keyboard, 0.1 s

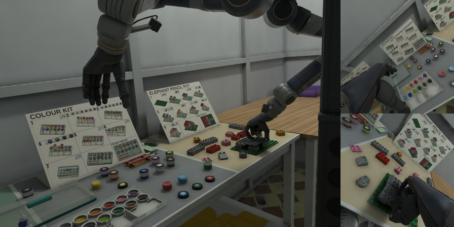R 344 384 1075, 0 100 0, -67 0 74, 19, tips 17 23 107, 17 70 108, 7 44 63, -10 42 56, -22 42 51. L -149 91 629, 0 100 0, 66 0 -75, 96, tips 15 12 123, 21 -106 124, 4 -106 125, -13 -107 122, -28 -104 102. Base. Camera 422, -2 21 98, 100 9 0

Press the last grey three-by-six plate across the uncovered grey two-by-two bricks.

R> x15
